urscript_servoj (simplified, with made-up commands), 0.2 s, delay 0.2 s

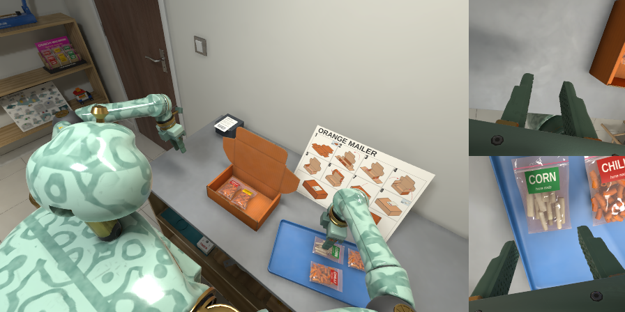R joints 94 53 -94 87 119 -99 136, 537 -337 913, 0 1 -100, -95 -31 0, 66. L joints 98 65 -85 107 126 -98 70, 489 298 999, 11 -21 -97, -3 -98 21, 30. Torso joints 299. Base. Camera 51 -277 1657, 58 40 -71, 59 -81 2
right: servoj([1.6453, 0.9290, -1.6325, 1.5166, 2.0738, -1.7290, 2.3734])
right: rq_move(102)
left: servoj([1.7082, 1.1386, -1.4782, 1.8682, 2.1948, -1.7062, 1.2289])
left: rq_move(184)
set_torso([0.299])
set_base([0.000, 0.000, 0.0000])

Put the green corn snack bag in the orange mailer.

right: servoj([1.6383, 0.9452, -1.6364, 1.5046, 2.0604, -1.7084, 2.4147])
set_base([0.000, 0.000, -0.0001])
